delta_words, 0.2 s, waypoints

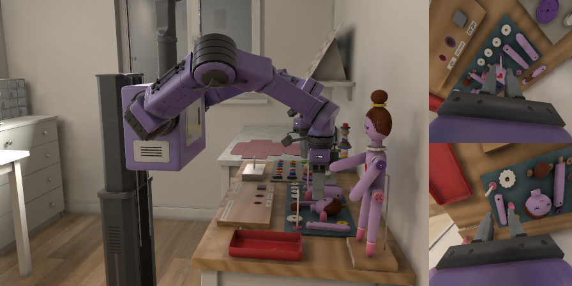R 266 329 1009, -1 100 1, 28 0 96, 32. L 308 292 1309, -1 100 1, 95 0 32, 21. Base. Camera 438, 0 19 98, 100 2 0

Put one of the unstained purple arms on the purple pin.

R right 41 down 55 near 15 tipaway 0 L right 2 down 3 near 2 tipaway 0 B500500500
